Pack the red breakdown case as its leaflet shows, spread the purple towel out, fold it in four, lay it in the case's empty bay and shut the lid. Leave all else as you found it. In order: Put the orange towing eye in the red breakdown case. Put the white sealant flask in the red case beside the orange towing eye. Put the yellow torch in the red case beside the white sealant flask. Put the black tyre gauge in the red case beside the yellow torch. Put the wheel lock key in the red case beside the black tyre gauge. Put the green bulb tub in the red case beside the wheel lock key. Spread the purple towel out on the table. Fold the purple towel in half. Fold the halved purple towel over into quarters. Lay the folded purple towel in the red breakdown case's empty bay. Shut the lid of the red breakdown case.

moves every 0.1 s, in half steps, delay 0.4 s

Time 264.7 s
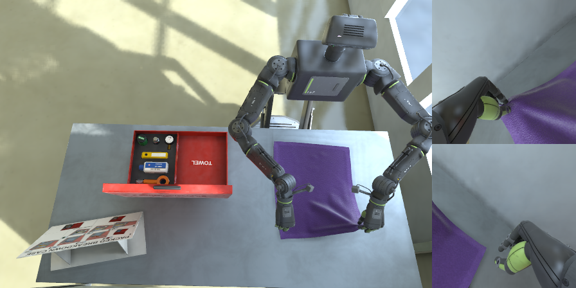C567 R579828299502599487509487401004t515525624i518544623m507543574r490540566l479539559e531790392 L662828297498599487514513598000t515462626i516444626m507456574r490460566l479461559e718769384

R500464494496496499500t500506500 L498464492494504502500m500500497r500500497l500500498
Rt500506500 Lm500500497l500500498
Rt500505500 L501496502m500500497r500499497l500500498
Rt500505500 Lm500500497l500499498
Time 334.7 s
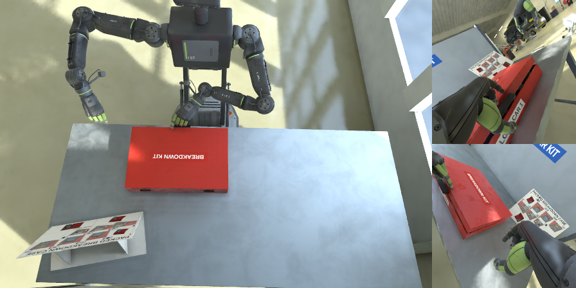C567 R374816420505600493549491413027t515518625i515576626m506544574r490540566l479539560e356762518 L461841425469589467561545565047t515497624i516412626m507456574r491460565l479461559e564804432

L532462497511504488500
L518480499507502494500
Li500499500
hold
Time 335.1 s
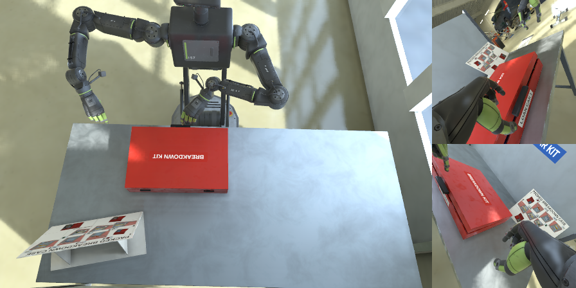C567 R374815420505600493549492413027t515518625i515576626m506544574r490540566l479539560e356762518 L475827424481597482568526569046t515497624i516415626m507456574r491460565l479461559e575783430

hold
hold
hold
hold
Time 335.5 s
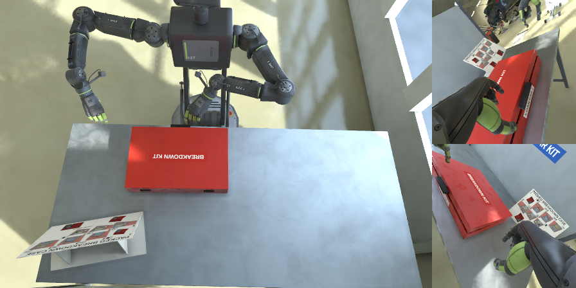C567 R374815421505600493549491413027t515518625i515576626m506544574r490540566l479539560e356762518 L479822423486598487570519569049t515497624i515410625m507456574r491460565l479461559e579776431

L504498501
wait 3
L493504490501506498500t500489500i500511500
L480512475504514493500t500491500i500509500m500500499
L468518461509524487500t500497500i500504500m499500500
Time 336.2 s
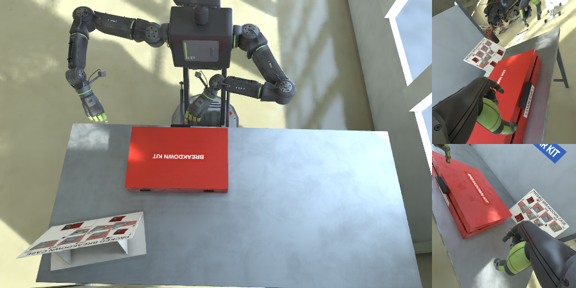C567 R374815420505600493549491413027t515518625i515576626m506544574r490540566l479539560e356762518 L479822423486598488570519569049t515497624i515410625m507456574r491460565l479461559e579776431

L459522452510530485500t500497500i500503500
L456526448510530485500t500494500i500508500
L461528453509528487500t501479497i502522497m500500497r500499498l500499498
L477534469504518493500t500497500i500504500m501500500r500500501l500499500
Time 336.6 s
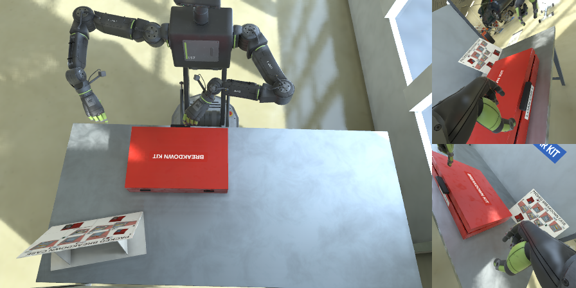C567 R374815421505600493549491413027t515518625i515576626m506544574r490540566l479539560e356762518 L476824419490599491576514564037t515489624i515418625m507456574r491460565l479461559e577775430

L492542488501508498500t500504500i500494500l500500501e477516494
L502536499i499488501m500500502
L502524501
L503522503
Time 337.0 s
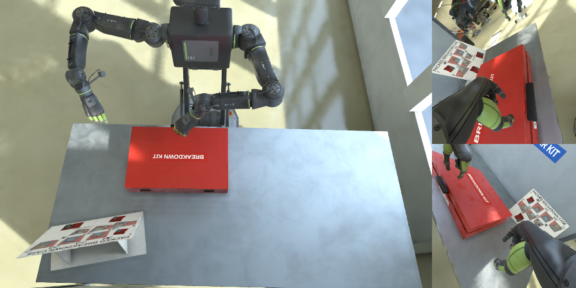C567 R374816420505600493549492413027t515518625i515576626m506544574r490540566l479539560e356762518 L467830408500600499588501547019t515477624i516432624m506456572r491460564l479461558e566772426

L505526503
L505530503t500503501
L507530502
L507524502
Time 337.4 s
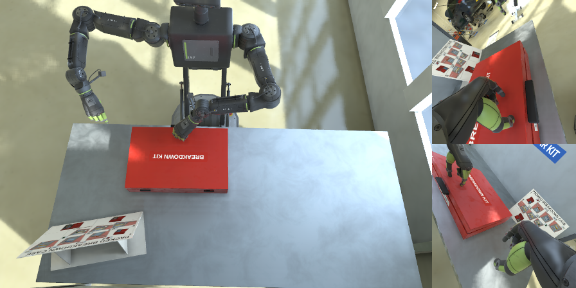C567 R374815421504600493549491413027t515518625i515576626m506544574r490540566l479539560e356762518 L466837408500600500589500545031t515484624i515421625m506456574r491460566l479461560e563775425

hold
Li500498501
hold
L509520502
